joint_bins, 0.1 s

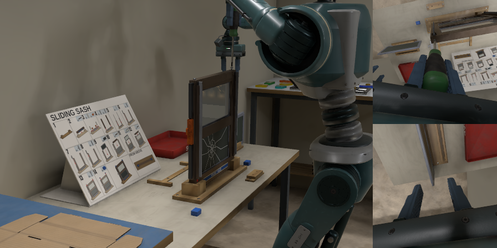R joints 106 64 -107 81 97 -90 -76, 490 -439 315, -1 -1 -100, 100 3 -1, 44. L joints 123 -18 -82 55 117 -105 -124, 365 -160 527, 1 1 -100, 38 92 2, 29. Torso joints 432. Base. Camera -308 1478 558, 45 -87 -21, -89 -46 0

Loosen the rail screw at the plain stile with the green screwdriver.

128 128 128 128 128 128 128 102 126 129 128 131 127 130 128 1 128 128 128 128
